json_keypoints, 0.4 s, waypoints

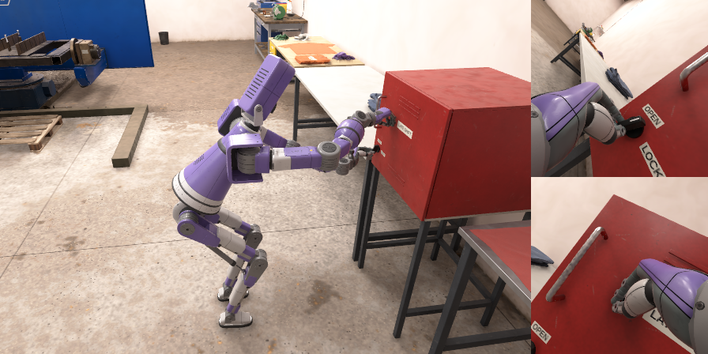R 789 71 1062, 68 25 -69, 65 24 72, 0, tips 15 41 124, 21 51 126, 4 49 125, -12 48 121. L 779 172 865, 100 -1 0, -1 -100 -6, 0, tips 13 -41 123, 17 -62 125, 4 -52 123, -13 -53 122. Base. Camera -46 -1531 1742, 13 86 -50, 99 -15 0
{"right": {"points": [707.6, 41.4, 1145.6, 782.2, 69.0, 1055.2, 795.2, 73.7, 1069.6], "thumb": [14.8, 41.3, 124.3], "index": [21.5, 51.2, 125.7], "middle": [4.2, 49.3, 124.9], "ring": [-12.0, 48.4, 120.7]}, "left": {"points": [659.0, 172.9, 865.7, 778.9, 162.1, 864.6, 779.0, 182.4, 865.8], "thumb": [12.9, -41.5, 122.8], "index": [17.5, -61.5, 125.3], "middle": [3.5, -52.2, 123.5], "ring": [-12.5, -53.2, 121.6]}, "base": [0.0, 0.0, 0.000]}

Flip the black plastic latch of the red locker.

{"right": {"points": [708.5, 41.1, 1145.4, 782.8, 68.8, 1054.8, 795.9, 73.5, 1069.2], "thumb": [15.4, 44.6, 123.4], "index": [20.8, 48.1, 124.8], "middle": [4.2, 49.1, 124.7], "ring": [-12.5, 51.2, 121.8]}, "left": {"points": [659.3, 177.2, 868.4, 779.2, 166.3, 865.2, 779.4, 185.5, 870.9], "thumb": [19.2, -70.6, 107.3], "index": [19.5, -39.0, 116.4], "middle": [4.4, -47.2, 120.9], "ring": [-12.6, -53.8, 121.6]}, "base": [0.5, -0.2, 0.000]}
